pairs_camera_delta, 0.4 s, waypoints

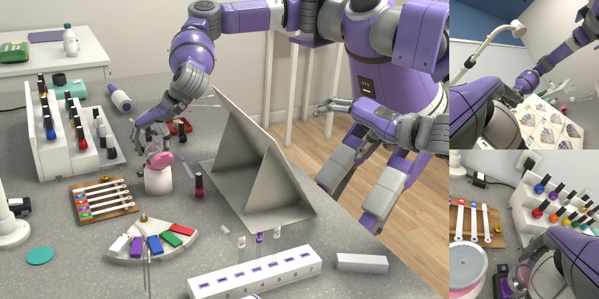R -185 4 1127, 0 87 49, -97 -12 20, 47, tips 15 16 124, 25 77 126, 6 78 126, -10 41 60. L 242 -36 903, -46 38 80, 59 80 -5, 96, tips 15 12 123, 21 -106 124, 4 -106 125, -13 -107 122. Base. Camera 613, 1 -88 -48

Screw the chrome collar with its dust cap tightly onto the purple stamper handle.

R: position x=+0 y=+0 z=-1 rotation rx=-0.2 ry=-43.6 rz=-24.5 grip=-1 thumb thumb_x=+0 thumb_y=+1 thumb_z=+0 index index_x=-1 index_y=-1 index_z=+0 middle middle_x=+0 middle_y=-1 middle_z=+0 ring ring_x=+0 ring_y=-1 ring_z=+6 | L: position x=+0 y=+0 z=+0 rotation rx=+0.0 ry=+0.0 rz=+0.0 | base forward=+0 left=+0 turn_left=+0.0
